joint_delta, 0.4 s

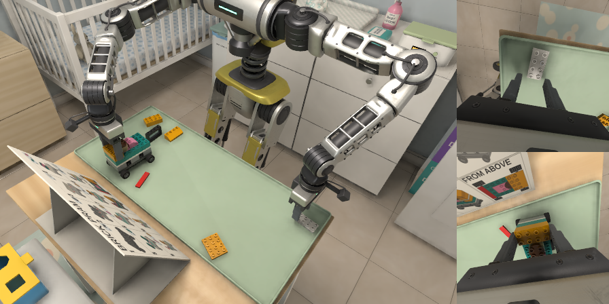R joints 77 9 -93 57 -99 79 -132, 541 -49 99, 2 0 -100, 3 -100 0, 63. L joints 72 96 -112 110 -104 53 110, 256 467 39, 0 0 -100, 100 3 0, 44. Torso joints 456. Base. Camera 789 657 787, -52 -48 -71, -71 71 4

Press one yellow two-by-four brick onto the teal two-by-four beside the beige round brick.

R501503501507506507502490 L501502501502500502500500 B500500500
